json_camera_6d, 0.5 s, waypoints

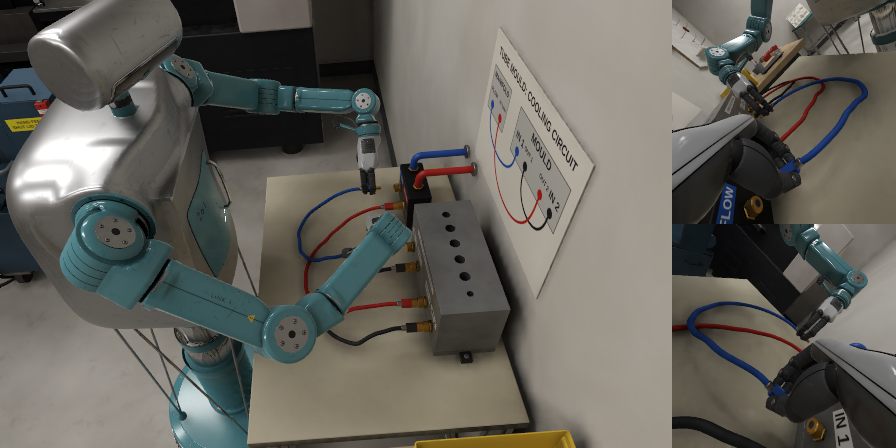R 95 57 1122, 8 61 79, -6 -79 61, 12, tips 17 31 124, 22 58 125, 5 59 125. L 85 -100 1271, 9 76 65, -5 -65 76, 13, tips 16 -32 124, 22 -58 125, 4 -60 125. Base. Camera 921, -6 -69 -72
{"right": {"position": [0.095, 0.057, 1.122], "rotation": [-0.995, 0.097, 0.021, -0.063, -0.786, 0.614], "gripper": 0.012, "thumb": [0.017, 0.031, 0.124], "index": [0.022, 0.058, 0.125], "middle": [0.005, 0.059, 0.125]}, "left": {"position": [0.085, -0.100, 1.271], "rotation": [-0.995, 0.095, 0.020, -0.047, -0.646, 0.762], "gripper": 0.013, "thumb": [0.016, -0.032, 0.124], "index": [0.022, -0.058, 0.125], "middle": [0.004, -0.060, 0.125]}, "base": [0.000, 0.000, 0.000]}

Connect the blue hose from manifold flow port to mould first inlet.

{"right": {"position": [0.096, 0.059, 1.129], "rotation": [-0.995, 0.096, 0.028, -0.057, -0.779, 0.625], "gripper": 0.000, "thumb": [0.019, 0.058, 0.113], "index": [0.020, 0.043, 0.120], "middle": [0.004, 0.052, 0.122]}, "left": {"position": [0.086, -0.096, 1.275], "rotation": [-0.995, 0.098, 0.024, -0.047, -0.659, 0.751], "gripper": 0.000, "thumb": [0.018, -0.056, 0.114], "index": [0.020, -0.042, 0.118], "middle": [0.004, -0.052, 0.121]}, "base": [0.000, 0.000, 0.000]}
